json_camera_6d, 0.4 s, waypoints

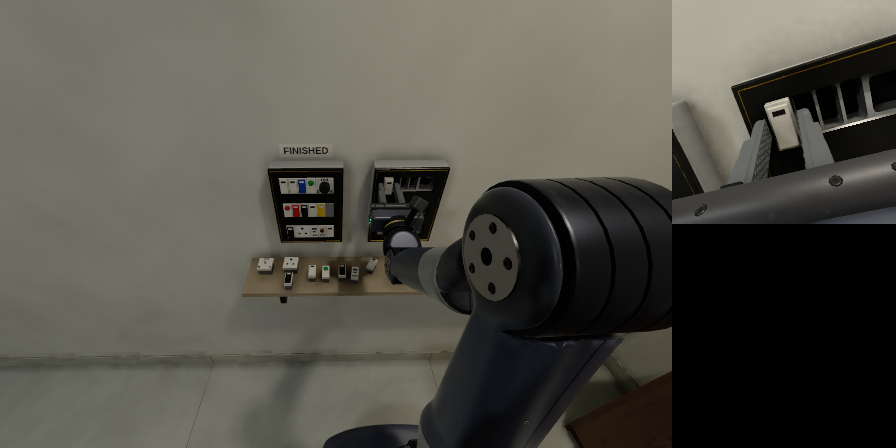R 131 -87 652, -2 -75 66, 100 -1 2, 28. Base. Camera 1459, 0 -77 -64
{"arm": {"position": [0.131, -0.087, 0.652], "rotation": [0.008, -0.662, -0.749, 1.000, -0.009, 0.019], "gripper": 0.028}, "base": [0.000, 0.000, 0.000]}

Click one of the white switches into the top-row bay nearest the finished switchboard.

{"arm": {"position": [0.131, -0.077, 0.637], "rotation": [0.002, -0.751, -0.660, 1.000, -0.011, 0.016], "gripper": 0.000}, "base": [0.000, 0.000, 0.000]}
